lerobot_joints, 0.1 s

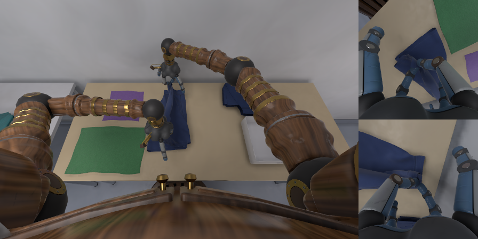R joints 6 70 -90 53 74 -77 91, 808 37 922, 1 1 -100, 74 -68 0, 0, tips 0 -11 173, 115 0 177, 1 9 172, -116 0 177. L joints 45 67 -115 137 56 -91 17, 384 86 965, 0 0 -100, -19 98 0, 0, tips 0 8 176, 115 0 177, 0 -10 176, -116 0 177. Torso joints 479. Base. Camera 103 0 1704, 46 -2 -89, -3 -100 0
{"right_j1.pos": 5.8, "right_j2.pos": 70.3, "right_j3.pos": -90.3, "right_j4.pos": 52.6, "right_j5.pos": 74.0, "right_j6.pos": -76.8, "right_j7.pos": 91.1, "right_grip.pos": 0, "right_thumb_x.pos": 0.0, "right_thumb_y.pos": -10.7, "right_thumb_z.pos": 173.5, "right_index_x.pos": 115.4, "right_index_y.pos": 0.4, "right_index_z.pos": 176.9, "right_middle_x.pos": 1.2, "right_middle_y.pos": 8.6, "right_middle_z.pos": 171.7, "right_ring_x.pos": -115.7, "right_ring_y.pos": 0.0, "right_ring_z.pos": 176.9, "left_j1.pos": 44.8, "left_j2.pos": 66.7, "left_j3.pos": -115.0, "left_j4.pos": 136.7, "left_j5.pos": 56.2, "left_j6.pos": -91.4, "left_j7.pos": 17.5, "left_grip.pos": 0, "left_thumb_x.pos": 0.0, "left_thumb_y.pos": 8.4, "left_thumb_z.pos": 176.0, "left_index_x.pos": 115.3, "left_index_y.pos": -0.3, "left_index_z.pos": 177.0, "left_middle_x.pos": -0.5, "left_middle_y.pos": -9.7, "left_middle_z.pos": 175.6, "left_ring_x.pos": -115.7, "left_ring_y.pos": 0.0, "left_ring_z.pos": 177.3, "t1.pos": 479.1, "forward.pos": 0.0, "left.pos": 0.0, "turn_left.pos": 0.0}

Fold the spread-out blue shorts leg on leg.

{"right_j1.pos": 3.5, "right_j2.pos": 69.3, "right_j3.pos": -90.0, "right_j4.pos": 49.3, "right_j5.pos": 73.6, "right_j6.pos": -75.2, "right_j7.pos": 90.4, "right_grip.pos": 0, "right_thumb_x.pos": 0.0, "right_thumb_y.pos": 7.2, "right_thumb_z.pos": 160.5, "right_index_x.pos": 115.7, "right_index_y.pos": 0.3, "right_index_z.pos": 176.9, "right_middle_x.pos": 0.3, "right_middle_y.pos": -16.6, "right_middle_z.pos": 152.0, "right_ring_x.pos": -115.8, "right_ring_y.pos": 0.0, "right_ring_z.pos": 176.9, "left_j1.pos": 47.9, "left_j2.pos": 66.7, "left_j3.pos": -118.7, "left_j4.pos": 135.9, "left_j5.pos": 53.6, "left_j6.pos": -88.7, "left_j7.pos": 17.1, "left_grip.pos": 0, "left_thumb_x.pos": 0.0, "left_thumb_y.pos": -15.0, "left_thumb_z.pos": 158.3, "left_index_x.pos": 115.3, "left_index_y.pos": -0.3, "left_index_z.pos": 177.0, "left_middle_x.pos": 0.4, "left_middle_y.pos": 23.3, "left_middle_z.pos": 148.7, "left_ring_x.pos": -115.6, "left_ring_y.pos": 0.0, "left_ring_z.pos": 177.3, "t1.pos": 479.7, "forward.pos": 0.1, "left.pos": 0.0, "turn_left.pos": 0.0}
